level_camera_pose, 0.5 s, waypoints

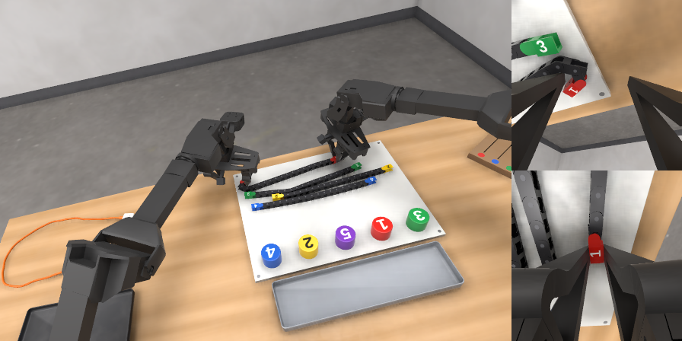R 128 619 607, -4 99 10, -36 -11 93, 12. L -133 613 554, 5 98 21, -96 -1 26, 61. Camera 635, -10 72 68, 99 13 0
R532655402496599510464489593012 L467653389505598521404499526061

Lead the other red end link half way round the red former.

R532655402496599510464489593009 L472648389511595530437483576050
